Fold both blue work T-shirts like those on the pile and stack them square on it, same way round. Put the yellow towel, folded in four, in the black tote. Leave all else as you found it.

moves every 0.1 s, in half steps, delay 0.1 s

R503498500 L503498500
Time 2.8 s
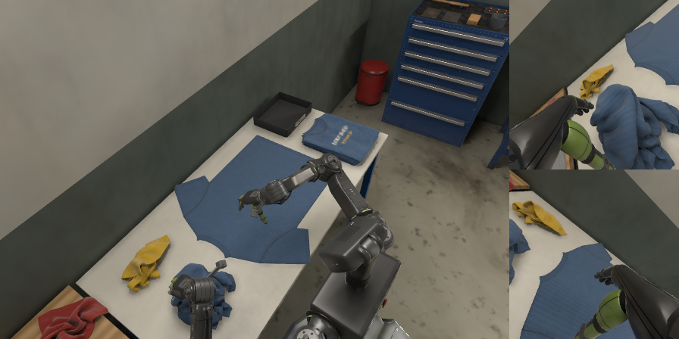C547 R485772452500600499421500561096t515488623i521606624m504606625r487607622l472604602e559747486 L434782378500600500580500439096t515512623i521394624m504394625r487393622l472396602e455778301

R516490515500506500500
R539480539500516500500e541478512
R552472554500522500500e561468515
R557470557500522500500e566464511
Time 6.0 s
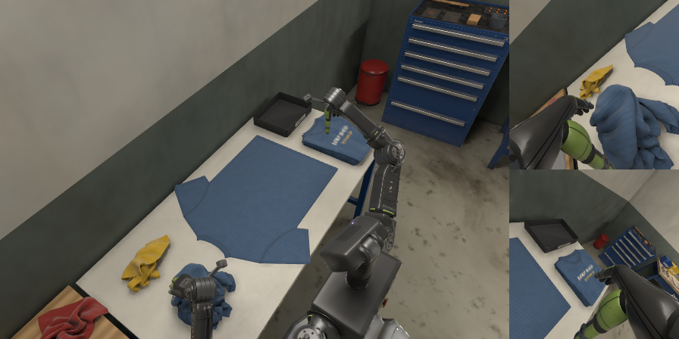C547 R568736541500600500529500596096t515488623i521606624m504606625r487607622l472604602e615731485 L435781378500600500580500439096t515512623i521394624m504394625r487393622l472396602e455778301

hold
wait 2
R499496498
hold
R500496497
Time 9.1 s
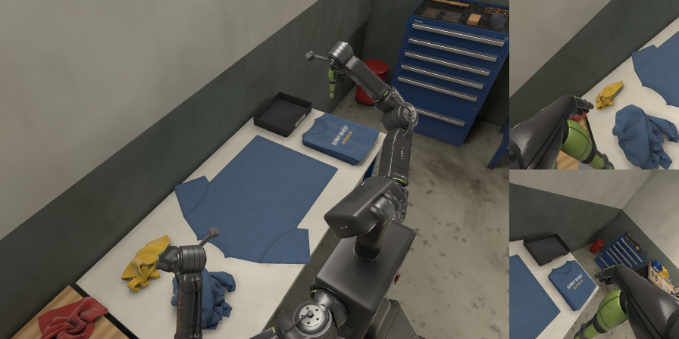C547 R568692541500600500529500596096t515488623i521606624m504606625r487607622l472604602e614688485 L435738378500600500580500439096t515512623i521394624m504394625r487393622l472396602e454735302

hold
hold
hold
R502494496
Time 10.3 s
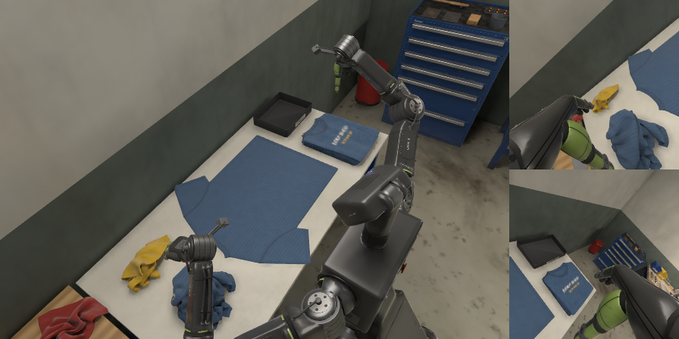C547 R576690550500600500529500596096t515488623i521606624m504606625r487607622l472604602e622686492 L442737387500600500580500439096t515512623i521394624m504394625r487393622l472396602e461733309

B497447500
B496443500
B496441500
B496439500
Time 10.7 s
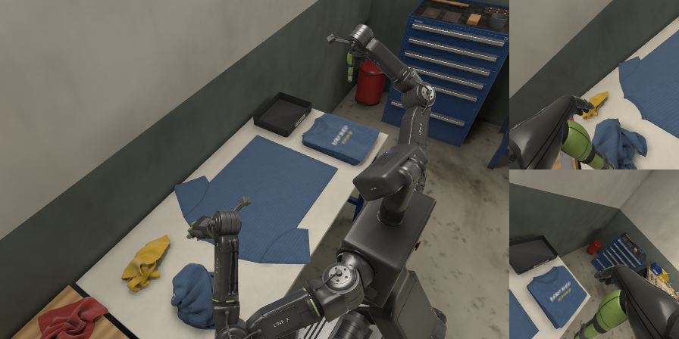C547 R591691568500600500529500596096t515488623i521606624m504606625r487607622l472604602e636686509 L458737405500600500580499439096t515512623i521394624m504394625r487393622l472396602e476733326

B496439500
B496440500
B496442500
B496447500
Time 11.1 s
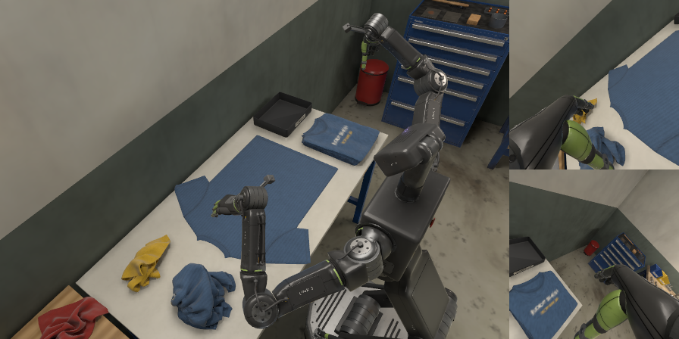C547 R609691588500600500529500596096t515488623i521606624m504606625r487607622l472604602e653686529 L475736425500600499580500439096t515512623i521394624m504394625r487393622l472396602e493733346

B497451500
B497458500
B497465500
B498473500
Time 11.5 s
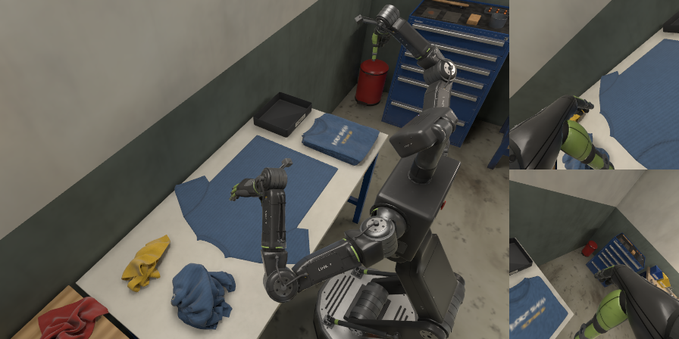C547 R622691604500600500529500596096t515488623i521606624m504606625r487607622l472604602e667685546 L489736441500600499580499439096t515512623i521394624m504394625r487393622l472396602e507733362

B499482500
B499491500
hold
hold
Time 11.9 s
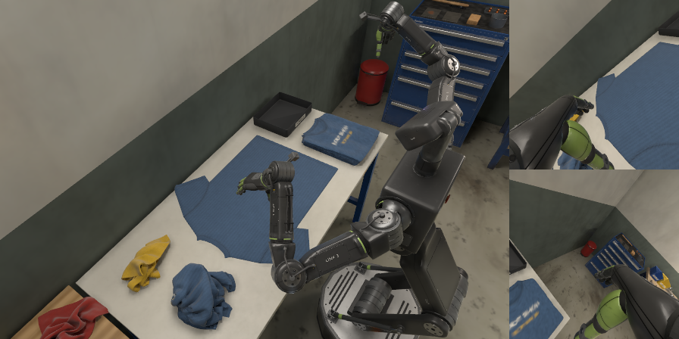C547 R627691609500600500529500596096t515488623i521606624m504606625r487607622l472604602e673685552 L493736446500600499580499439096t515512623i521394624m504394625r487393622l472396602e513733368

hold
hold
hold
hold
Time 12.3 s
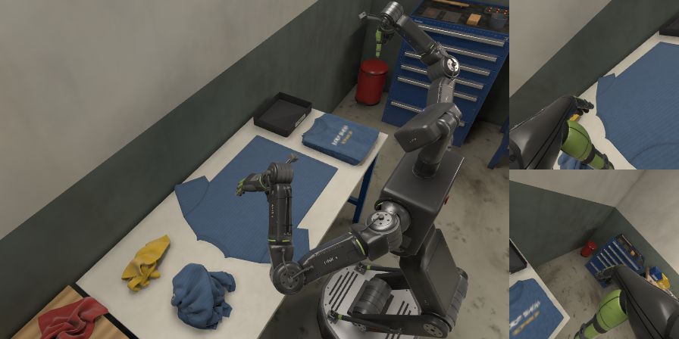C547 R626691608500600500529500596096t515488623i521606624m504606625r487607622l472604602e673686552 L493737445500600500580500439096t515512623i521394624m504394625r487393622l472396602e513733368

hold
hold
hold
R499498496
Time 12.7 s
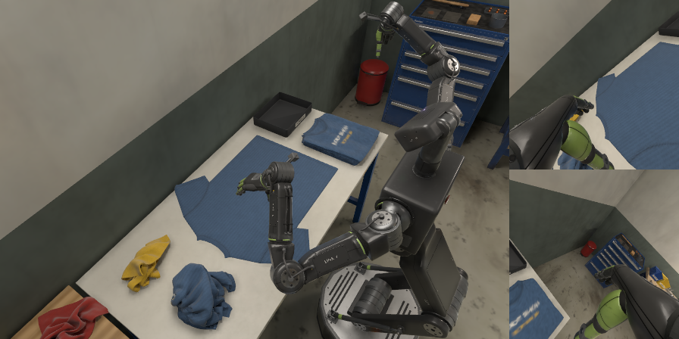C547 R626691608500600500529500596096t515488623i521606624m504606625r487607622l472604602e673686552 L493736445500600500580500439096t515512623i521394624m504394625r487393622l472396602e513733368

R493504498500498503500
R481514501498496504500
R467526502498494507500
R450536500496490511500
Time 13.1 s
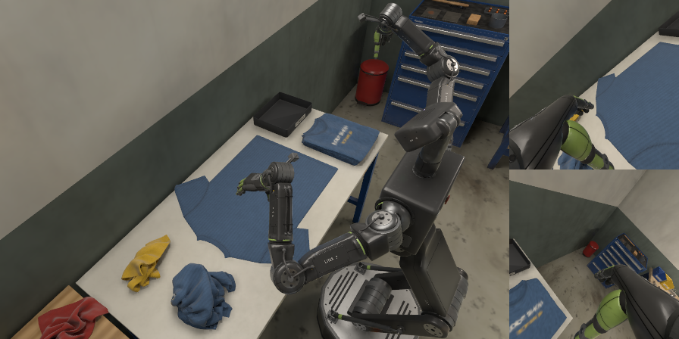C547 R623693609498600499527501596096t515488623i521606624m504606625r487607622l472604602e673686552 L493736445500600500580500439096t515512623i521394624m504394625r487393622l472396602e513733368

R438548496492488513500
R428560491489488518500e490514510
R418570483485488523500e491518512
R409580475480488527500e486524515
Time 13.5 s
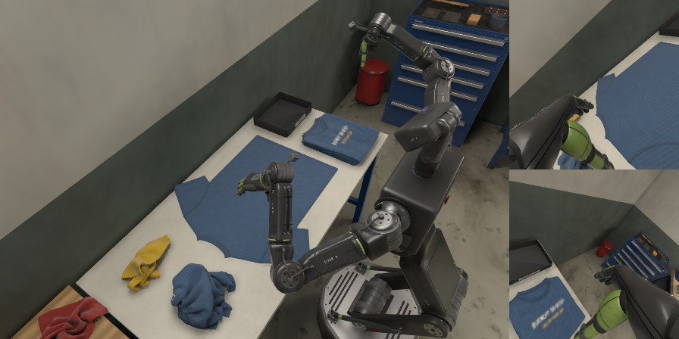C547 R608705607487599492518511598096t515488623i521606624m504606625r487607622l472604602e670689555 L493737445500600499580499439096t515512623i521394624m504394625r487393622l472396602e513733368

R403590463474490529500e486528515
R398600449466492535500e487536517
R397604434459496538500e489540518
R399604421450504540500e489546518
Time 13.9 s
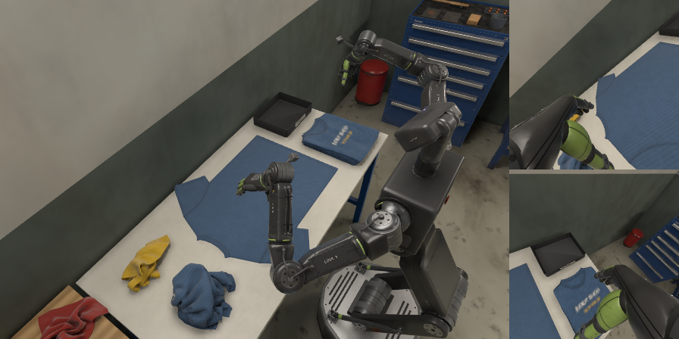C547 R586725598467589469507535594096t515488623i521606624m504606625r487607622l472604602e668695558 L493737445500600500580500439096t515512623i521394624m504394625r487393622l472396602e513733368

R405598409441512538500e489544516
R412592398434518539500e491548514
R416578393424528539500e494548512
R423562395413540537500
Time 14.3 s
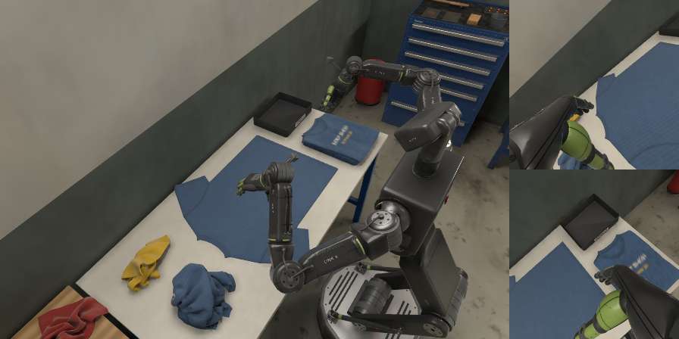C547 R564745576441556441500573568096t515488623i521606624m504606625r487607622l472604602e665705561 L493737445500600500580499439096t515512623i521394624m504394625r487393622l472396602e513733368

R431542407407550532500
R439524424400556527500
R445510446395562520500
R455502469391568514500
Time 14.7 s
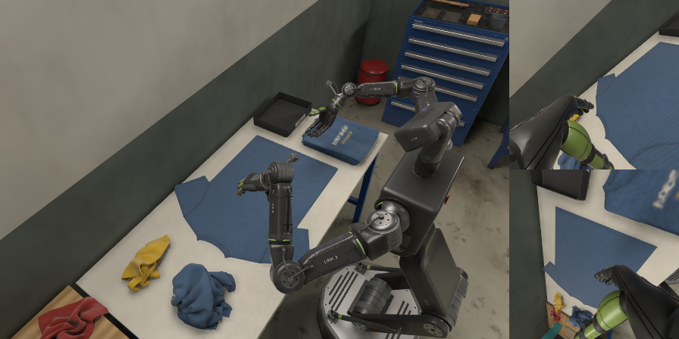C547 R548751558413499450495600505096t515488623i521606624m504606625r487607622l472604602e665716563 L493736445500600500580500439096t515512623i521394624m504394625r487393622l472396602e513733368

R463498490390570509500
R473502507389570505500
R483508520387572502500
R496512528388570500500
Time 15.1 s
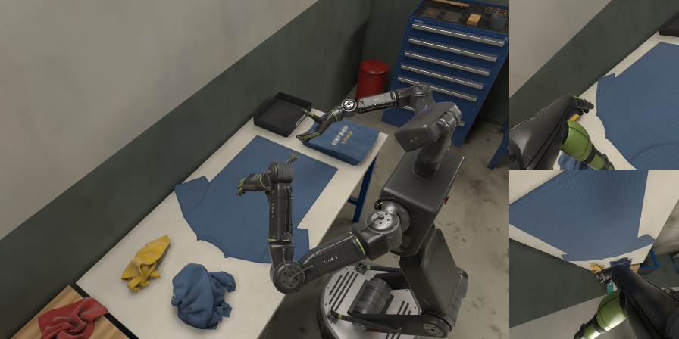C547 R540751560403478513474573437096t515488623i521606624m504606625r487607622l472604602e666724563 L493736445500600500580500439096t515512623i521394624m504394625r487393622l472396602e513733368

R505518531390568499500
R515526527392566498500e505532496
R521532519397564499500e500526497
R527534513403562500500e500524497
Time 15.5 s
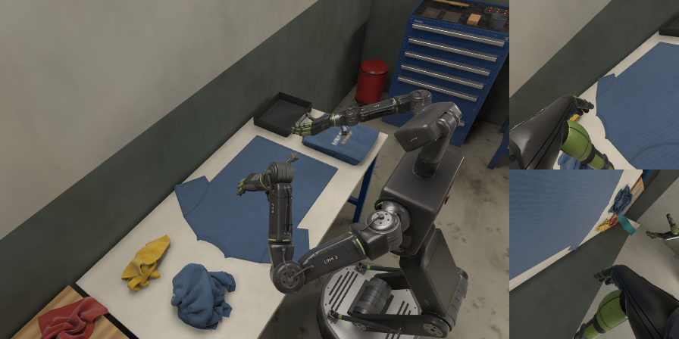C547 R542757568425514564437513423096t515488623i521606624m504606625r487607622l472604602e667731563 L493736445500600500580499439096t515512623i521394624m504394625r487393622l472396602e513733368

R534536505404560499500e500520497
R539536496410558497500e499522496
R542536486418556496500
R545536480425554496500
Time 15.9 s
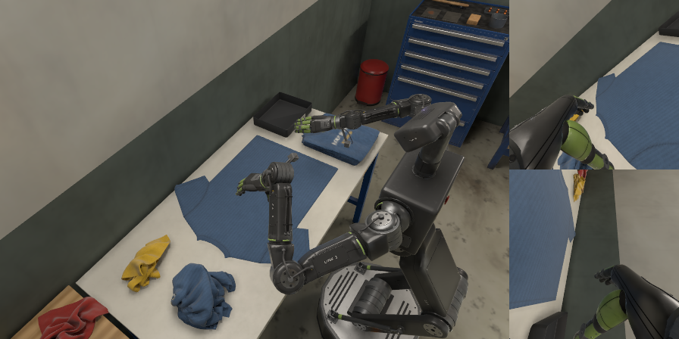C547 R551768569456563564410473465096t515488623i521606624m504606625r487607622l472604602e667736562 L493736445500600500580499439096t515512623i521394624m504394625r487393622l472396602e513733368

R544534475432552493500e502514499
R546532471438548491500e500518497
R546528468446544490500e500514497
R543524468453540490500e500514497
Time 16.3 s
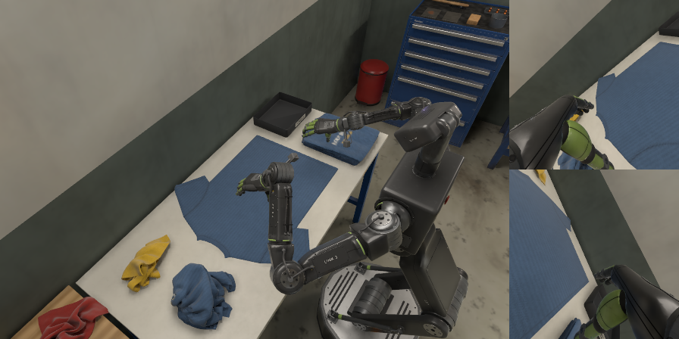C547 R561776563480591537405473515096t515488623i521606624m504606625r487607622l472604602e668739561 L493737445500600500580499439096t515512623i521394624m504394625r487393622l472396602e513733368

R542520469460536490500e500512497
R540518470466532491500e502512496
R535512474473528490500e500510497
R529510476477524489500e497508500
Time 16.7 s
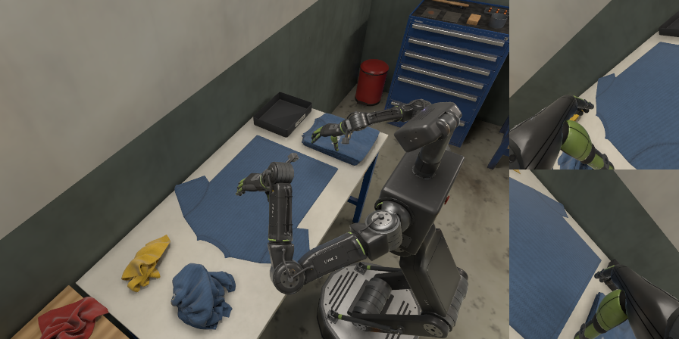C547 R570781555493599513411488545096t515488623i521606624m504606625r487607622l472604602e669742560 L493736445500600500580499439096t515512623i521394624m504394625r487393622l472396602e513733368

R523506481481518491500e497506500
R518504487486512495500
R513502490492508496500
hold
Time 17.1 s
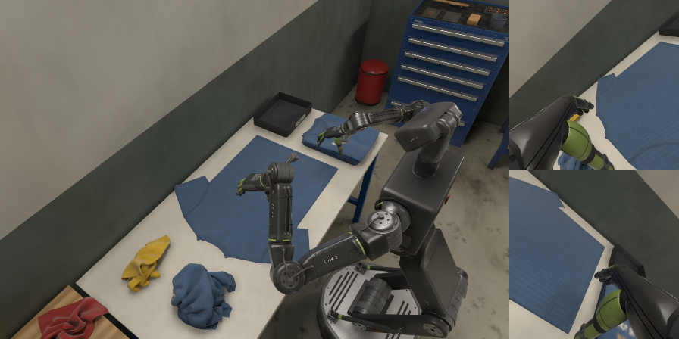C547 R575783551499600501417499556096t515488623i521606624m504606625r487607622l472604602e669743560 L493736445500600500580499439096t515512623i521394624m504394625r487393622l472396602e513733368

hold
hold
R502506499r500497500l500498501 L515520497500496500500r500503500l500502501
R502514499t500509502i500495501m500497500r500494500l500496502 L526544495500494500500t500491502i500505501m500503500r500506500l500504502
R502518499t500504501i500496501m500495500r500496500l500497502 L532554493500494500500t500496501i500504501m500505500r500504500l500503502
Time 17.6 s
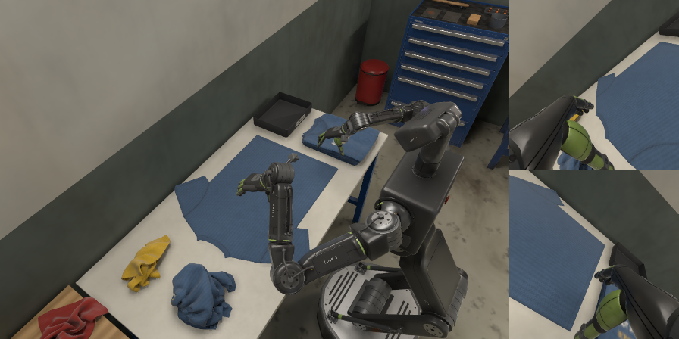C547 R575784551500600500418500557096t515488623i521606624m504606625r487606622l472604602e669743560 L494738445500600500580499440096t515512623i521394624m504394625r487394622l472396602e514733367

R502516499t500505501i500493501m500495500r500495500 L534552495500492500500t500495501i500507501m500505500r500505500
R502516499t500502500m500495500 L532550496500492500500t500498500m500505500r500504500
R502518499t500505500i500495500m500495500r500495500l500498501 L531552495500492500500t500494501i500503501m500501500r500506500l500505502
R502518499i500497500m500495500r500496500l500497502 L531554495500494500500t500480502i500509501m500505500
